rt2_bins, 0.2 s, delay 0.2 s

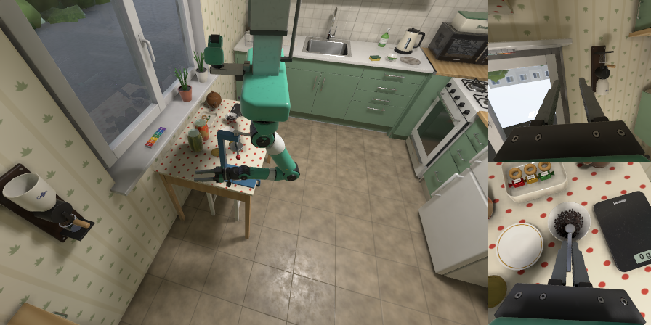R 178 -570 92, 49 -27 -83, -56 -83 -7, 8. L 318 228 285, 99 8 -10, -8 100 0, 38. Base. Camera 27 908 1174, 5 -66 -75, -100 -7 0

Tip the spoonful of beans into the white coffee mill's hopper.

0 132 125 125 140 131 120 255 128 128 128 128 128 128 135 128 128 128
